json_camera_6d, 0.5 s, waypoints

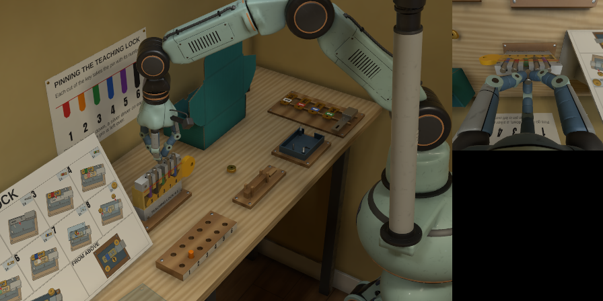R -159 6 1618, 0 83 56, -90 24 -36, 6, tips 0 -10 146, 10 6 146, -10 5 146. Base. Camera 1101, 0 -82 -57
{"arm": {"position": [-0.159, 0.006, 1.618], "rotation": [0.432, 0.509, -0.744, -0.902, 0.241, -0.359], "gripper": 0.006, "thumb": [0.000, -0.010, 0.146], "index": [0.010, 0.006, 0.146], "middle": [-0.010, 0.005, 0.146]}, "base": [0.000, 0.000, 0.000]}

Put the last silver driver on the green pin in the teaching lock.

{"arm": {"position": [-0.159, 0.012, 1.627], "rotation": [0.435, 0.512, -0.741, -0.900, 0.242, -0.361], "gripper": 0.010, "thumb": [0.000, 0.009, 0.135], "index": [-0.013, -0.008, 0.129], "middle": [0.013, -0.008, 0.129]}, "base": [0.000, 0.001, 0.000]}
